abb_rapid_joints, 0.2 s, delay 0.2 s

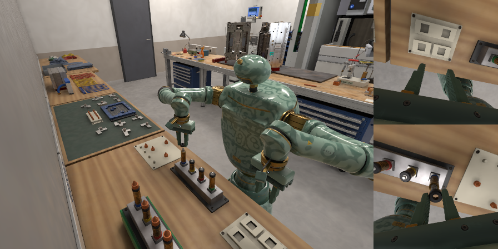R joints 107 30 -80 109 143 -125 94, 446 -96 171, 1 0 -100, 51 -86 0, 24. L joints 126 69 -94 114 153 -130 94, 424 340 208, 0 -1 -100, 1 -100 1, 40. Torso joints 263. Base. Camera 865 565 700, -49 -73 -48, -82 57 -2
T_ROB_R: MoveAbsJ [106.9,29.6,-79.7,109.2,143.1,-125.4,94.4], vmax, fine, tool0;
T_ROB_R: g_MoveTo 23.9;
T_ROB_L: MoveAbsJ [125.7,69.4,-94.2,114.4,153.5,-129.9,94.1], vmax, fine, tool0;
T_ROB_L: g_MoveTo 40.3;
Set_torso [263.2];
Set_base [0.0,0.0,0.0];

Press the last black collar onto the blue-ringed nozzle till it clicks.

T_ROB_R: MoveAbsJ [107.2,28.6,-79.9,108.4,143.2,-125.2,94.3], vmax, fine, tool0;
T_ROB_R: g_MoveTo 0.5;
T_ROB_L: MoveAbsJ [125.7,69.5,-94.2,114.4,153.5,-129.9,93.9], vmax, fine, tool0;
Set_base [0.1,0.0,0.0];
